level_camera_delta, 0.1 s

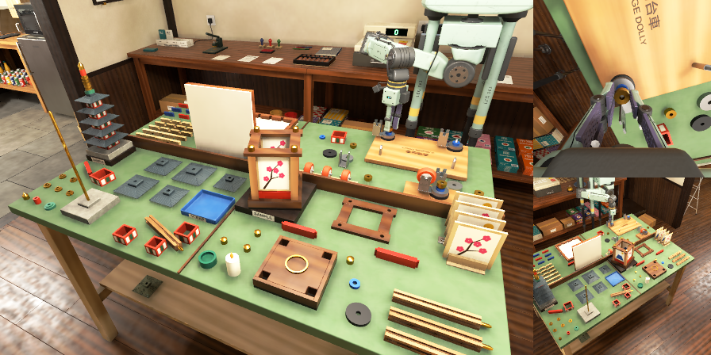R 433 569 1154, 0 100 0, -71 0 -70, 25. Base. Camera 642, -3 56 83, 100 5 0

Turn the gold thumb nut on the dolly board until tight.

R501500501500562500495 B500500500
